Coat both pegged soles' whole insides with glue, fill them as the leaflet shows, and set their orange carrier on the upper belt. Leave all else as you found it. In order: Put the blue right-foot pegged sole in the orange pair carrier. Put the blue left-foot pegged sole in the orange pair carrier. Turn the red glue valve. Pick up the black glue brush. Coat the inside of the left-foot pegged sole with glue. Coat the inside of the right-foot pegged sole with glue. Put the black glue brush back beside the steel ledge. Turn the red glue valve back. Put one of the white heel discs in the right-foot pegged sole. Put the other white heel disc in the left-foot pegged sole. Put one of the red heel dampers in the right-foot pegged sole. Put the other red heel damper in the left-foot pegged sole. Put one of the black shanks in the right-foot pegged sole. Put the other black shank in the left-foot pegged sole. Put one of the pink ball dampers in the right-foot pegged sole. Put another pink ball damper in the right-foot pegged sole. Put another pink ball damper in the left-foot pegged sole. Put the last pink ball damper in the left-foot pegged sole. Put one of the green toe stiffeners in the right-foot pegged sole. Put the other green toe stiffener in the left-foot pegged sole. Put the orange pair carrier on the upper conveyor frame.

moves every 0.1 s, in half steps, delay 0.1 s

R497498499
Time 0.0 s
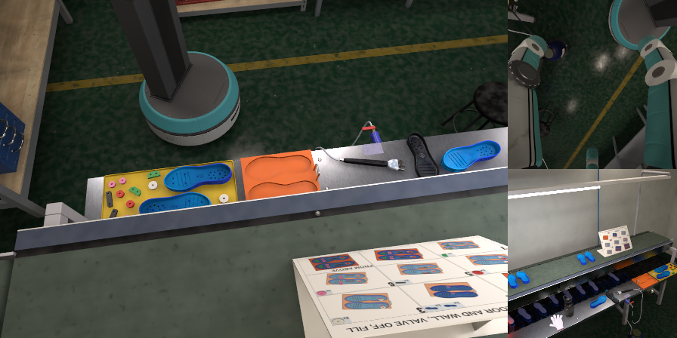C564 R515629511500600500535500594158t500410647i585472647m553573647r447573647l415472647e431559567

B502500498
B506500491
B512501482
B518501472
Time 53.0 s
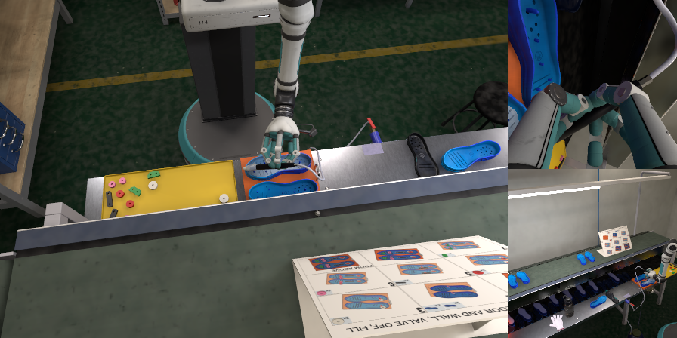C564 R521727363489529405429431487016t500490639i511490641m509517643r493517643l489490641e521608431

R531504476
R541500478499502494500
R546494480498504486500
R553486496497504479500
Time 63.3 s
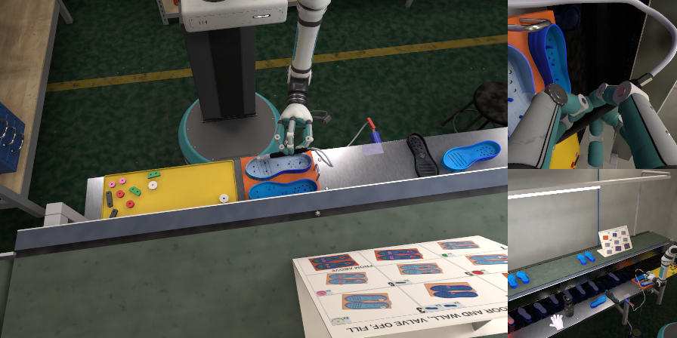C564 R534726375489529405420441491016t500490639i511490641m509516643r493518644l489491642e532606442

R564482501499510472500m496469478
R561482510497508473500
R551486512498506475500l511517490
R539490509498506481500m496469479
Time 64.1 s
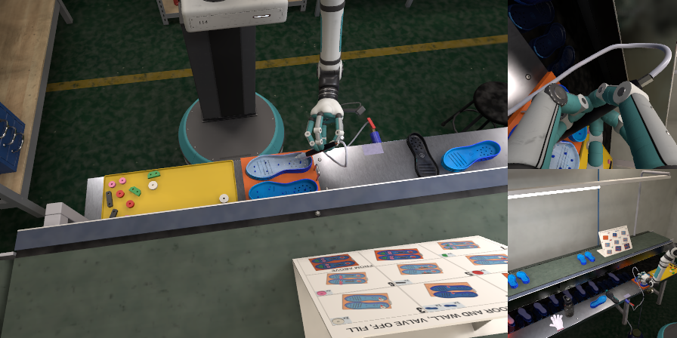C564 R557720374489529405405468501016t500490639i511490641m509516643r493518644l489491642e537605450

R491474475501498502500
R466466487501496506500i490527487
R436478493502494519500r499467480l511518490
R414498494502492530500
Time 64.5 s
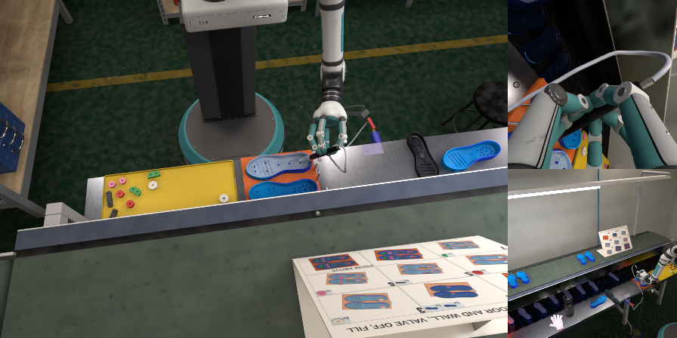C564 R554715369490529405406465499016t500490639i511491641m508517643r492517643l489490641e532600448

R403514492504490535500l510519490
R402526495505488537500
R405538498503488536500
R414546498503490531500
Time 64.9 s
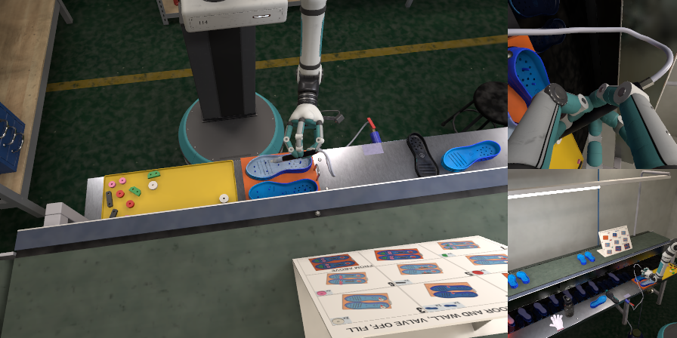C564 R533719367490530405420441491016t500490639i511491641m508517643r492517643l489490641e526602439

R445540498502496519500
R473526499
R481512491
R475502483500500500500
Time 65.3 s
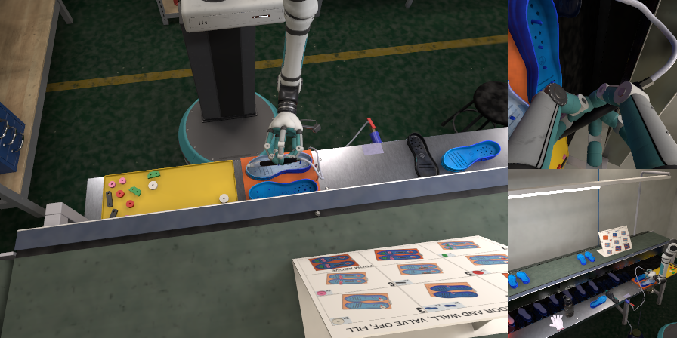C564 R524726367489529405427432488016t500490639i511491641m508517643r492517643l489490641e524607434

R485498470
R502498464m498468479l510520490
R521502469
R533504477
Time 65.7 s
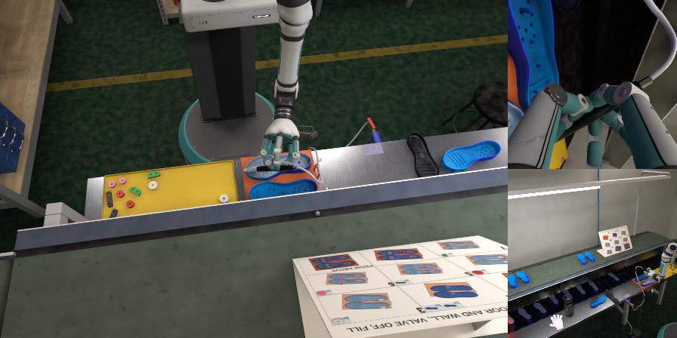C564 R522727360489529405427432488016t500490639i511491641m508517643r492517643l489490641e521608430

R541500478499500494500
R546494480498504486500
R554486498497506477500
R562480521495506474500
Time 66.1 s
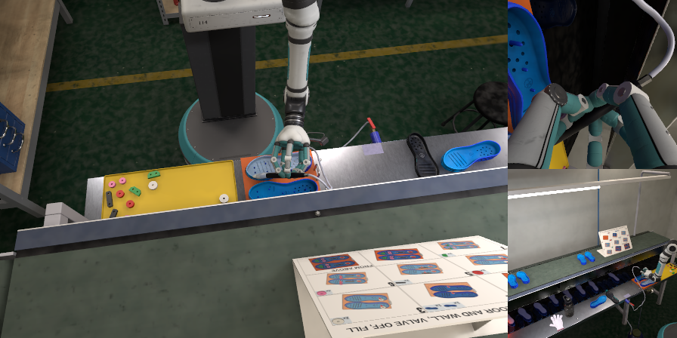C564 R530727355489529405425435489016t500490639i511490641m509517643r492518643l489490641e523609432

R565478533494508472500
R562480532496508471500
R561482525496508471500
R560482517497508473500
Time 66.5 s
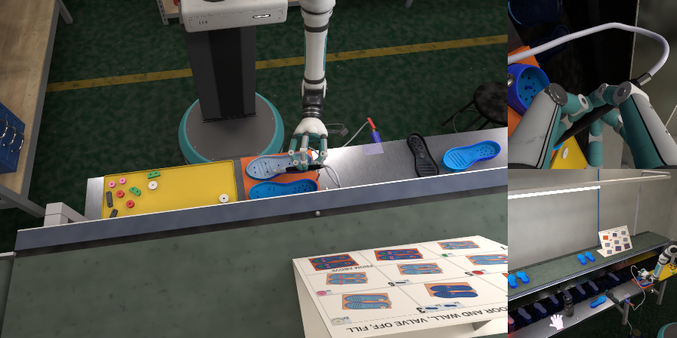C564 R544724361489529405413451495016t500490639i511490641m510516643r494518643l489491641e530607439

R550486509497506477500i490527486m497468479
R537488504497504484500
R525486511497504488500
R515478520
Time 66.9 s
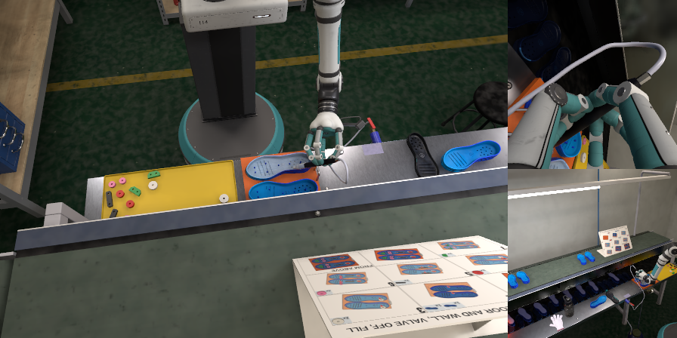C564 R556721363489529405406467501016t500490639i511490641m510516643r493518643l489491641e535606445

R491470515501498502500
R474464505501496506500
R476474500501498506500
hold
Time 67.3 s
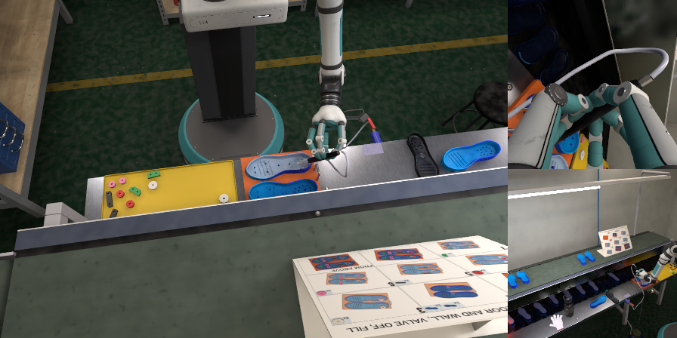C564 R554715366490529405406465499016t500490639i511490641m509517643r493518643l489491641e532600447

hold
hold
R496502526499500498500
R496508545
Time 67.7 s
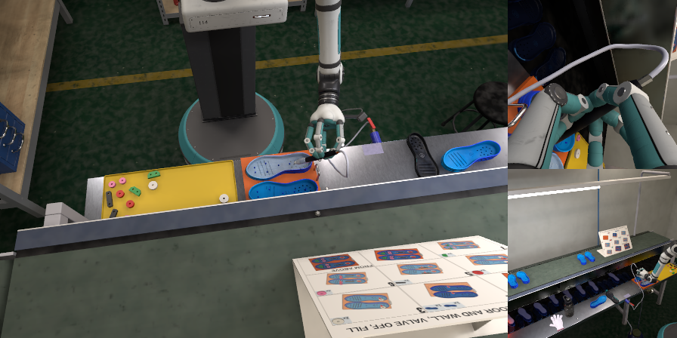C564 R554715365489530405407464499016t500490639i511490641m509517643r493518643l489491641e532600447

R498516536499502498500
R502522514498502496500
R510514509498502495500
R519502513499502494500
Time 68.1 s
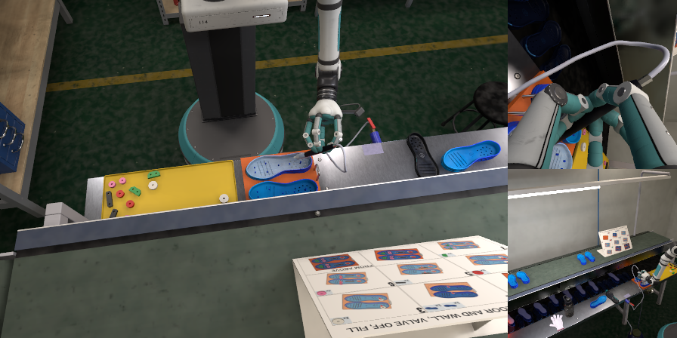C564 R554718372489529405406466500016t500490639i511490641m509517643r493518643l489491641e535603449

R521496502
R519496483
R513498475
R504498474
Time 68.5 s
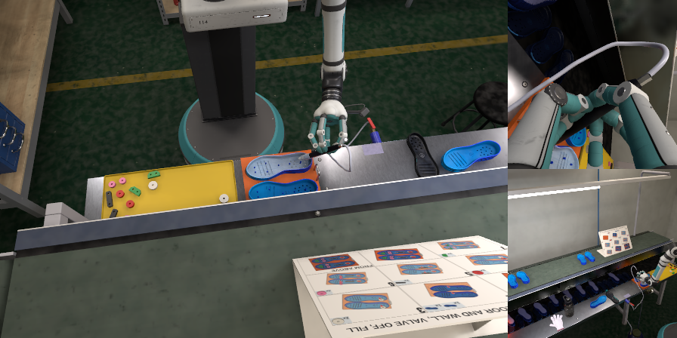C564 R558719371489529405405468501016t500490639i511490641m509516643r493518643l489491641e537605449

R491498475m497469479l511518490
R486496478498500496500
R496496495
R508498518
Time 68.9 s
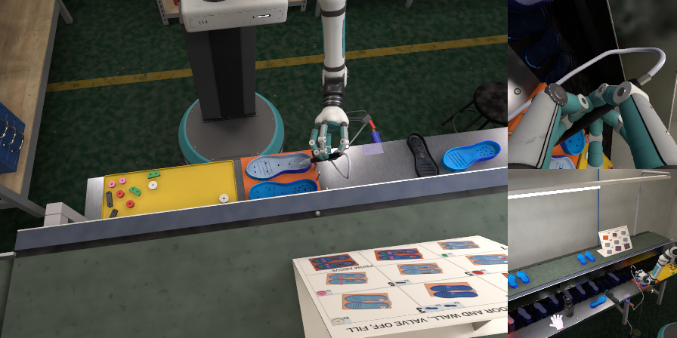C564 R558719366489529405405469501016t500490639i511490641m509516643r493518643l489491641e535605447

R508498529
R499498529
R489498529
R483498525
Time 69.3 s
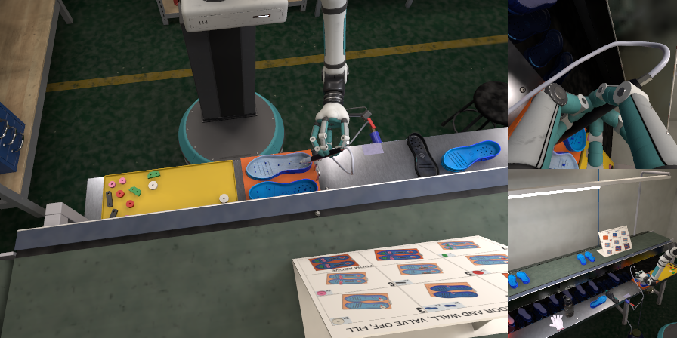C564 R558719371489529405405469501016t500490639i511490641m509516643r493518643l489491642e537604450

R493496505
R511496484
R512498477
R503498477
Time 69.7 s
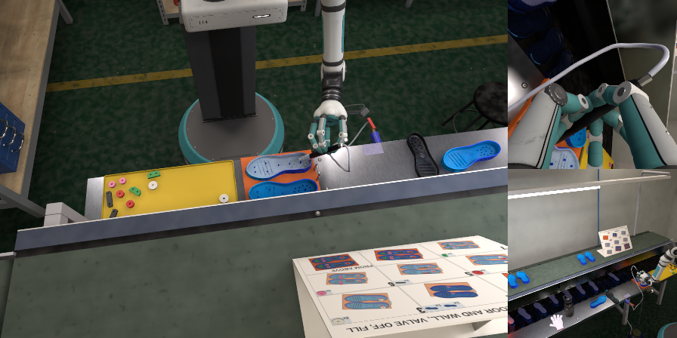C564 R559719370489529405405469501016t500490639i511490641m509516643r493518643l489491642e537605449

R491498475
R487496475
R496496495
R508498518
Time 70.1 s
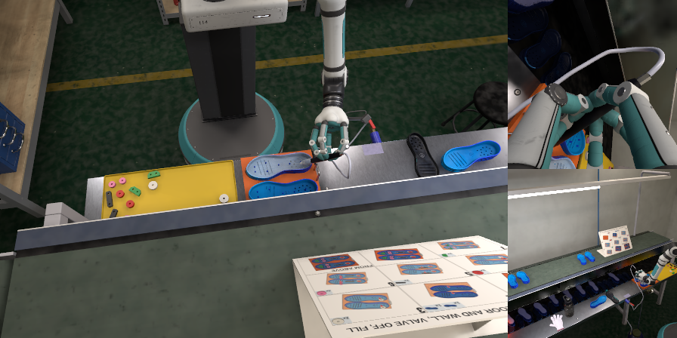C564 R558719366489529405405469501016t500490639i511490641m509516643r493518643l489491641e535605447

R508498529
R499498529t501509493m496470480l511516490
R489498529
R477494528
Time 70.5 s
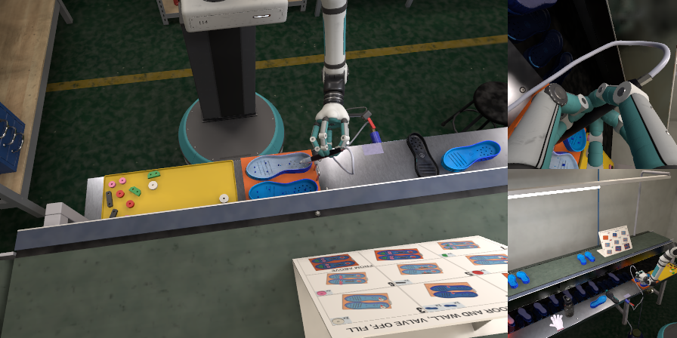C564 R559719370489529405405469501016t500490639i511490641m509516643r493518643l489491642e537605449

R470482511502500504500
R470470496501498508500
R479476492501498506500
R490490498m498469480l511519490
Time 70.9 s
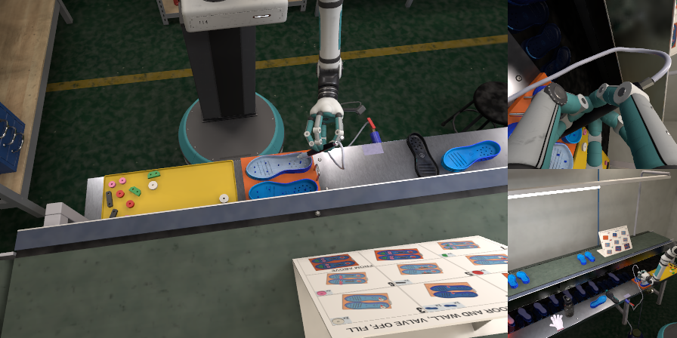C564 R553715372489529405406466500016t500490639i511491641m508517643r492517643l489490641e534600450

hold
hold
hold
R468496462497494519500
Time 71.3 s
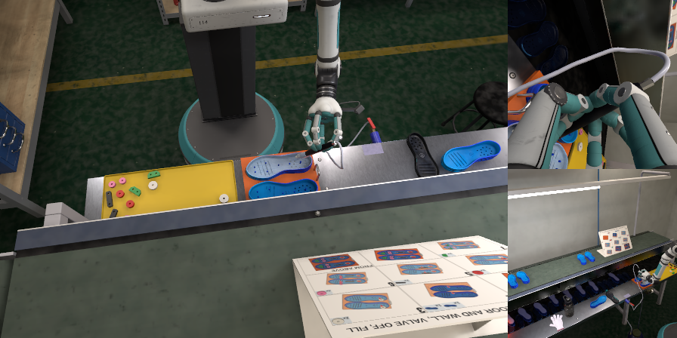C564 R553715372489529405406465500016t500490639i511491641m508517643r492517643l489490641e534600450

R437496421495486537500
R420508402492484543500
R420524406492484543500m499468480
R422540412492484543500l510520490
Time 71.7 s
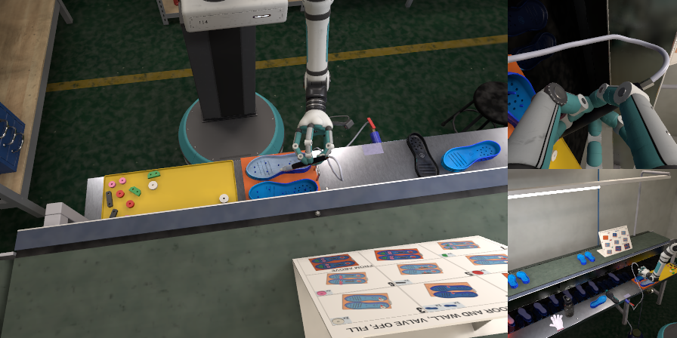C564 R540716355492523403418443494016t500490639i511491641m508517643r492517643l489490641e524605435

R429550422493486538500
R451550454495490524500
R480542485
R507520495499500498500
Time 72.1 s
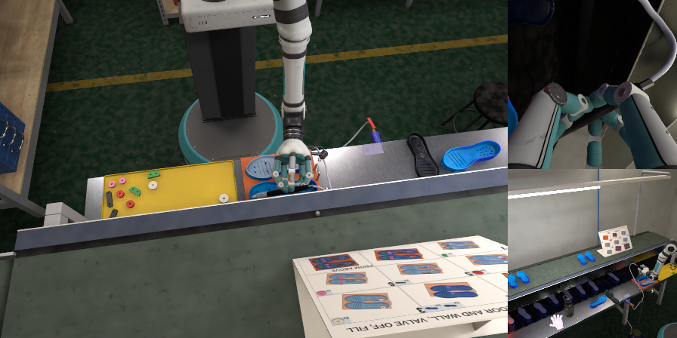C564 R528726342495517402434426490016t500490639i511491641m508517643r492517643l489490641e518617424

R525502491501502493500
R545486502499502483500
R562476517500504474500
R575474517499504468500
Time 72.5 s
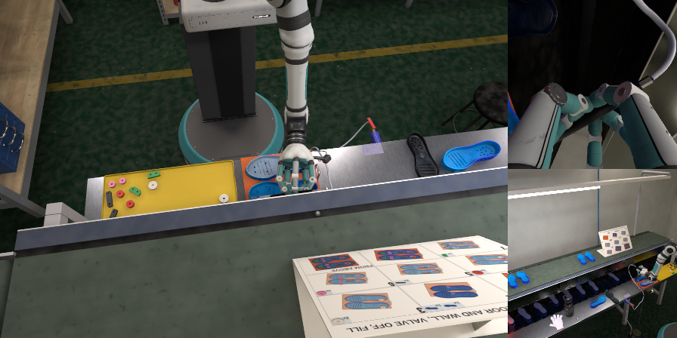C564 R536726341496517402428431491016t500490639i511491641m508517643r492518643l489490641e523617427

R579472507498506466500
R579476505498506466500i490526487m499468480l510521489
R574478509498506466500
R561484515499504472500
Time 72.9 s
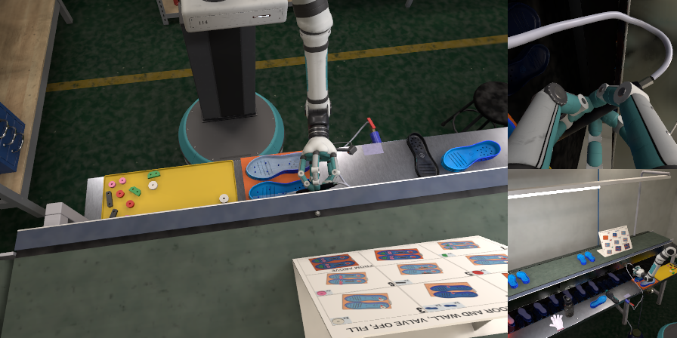C564 R553721343496517402413451495016t500490639i511491641m508517643r492517643l489490641e530616434

R543484518498502481500
R507470512499500494500
R475456502500498509500
R440468493501496522500
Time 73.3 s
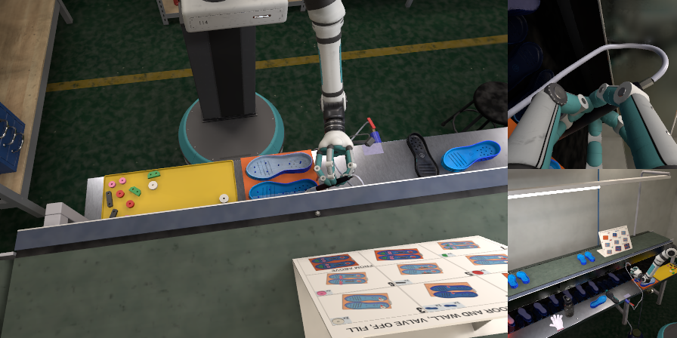C564 R560718346496517402408460497016t500490639i511491641m508517643r492517644l489490641e532614437

R417494490501496532500
R407514488501494537500
R406526491501494537500
R409538492502494534500
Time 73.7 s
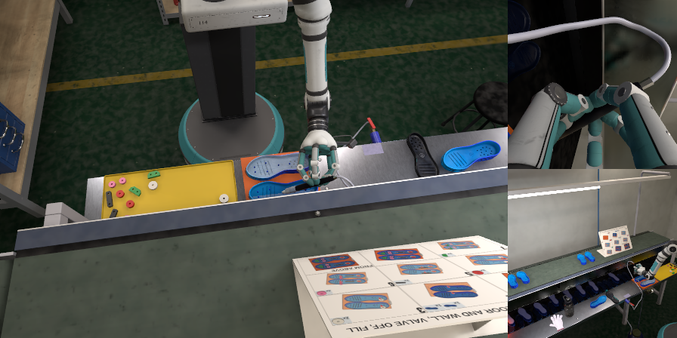C564 R542716343496517402421439493016t500490639i511491641m508517643r492517644l489490641e522610431

R418548492500496530500
R448550496500498520500
R482542499
R508520494499500498500
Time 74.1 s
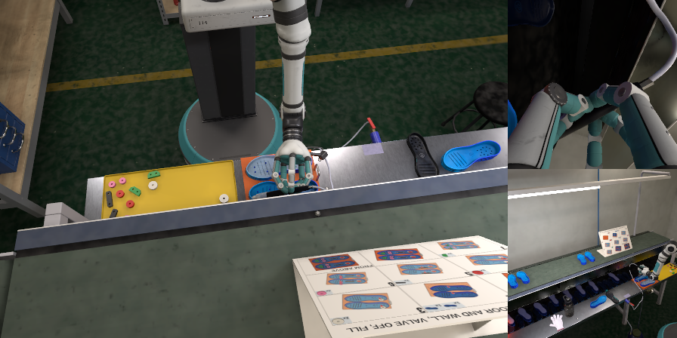C564 R529725342495517402433426490016t500490639i511491641m508517643r492517643l489490641e518616425

R524500490499500494500
R543486503499502483500
R561476519499504472500
R575472517499506468500m500467480l509522489
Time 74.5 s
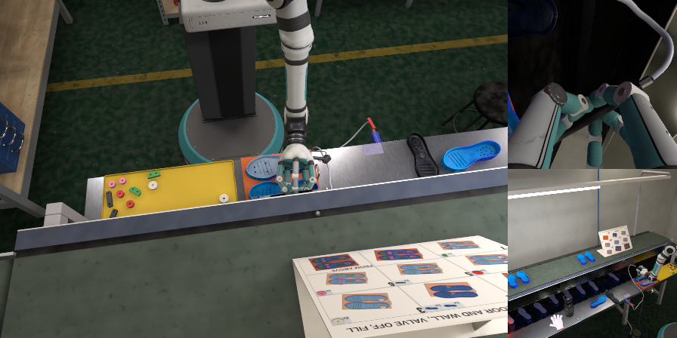C564 R536726341496517402428431491016t500490639i511491641m508517643r492518643l489490641e523617427

R579472507498506466500
R578476503498506466500
R574478509499506468500
R561482515499504472500
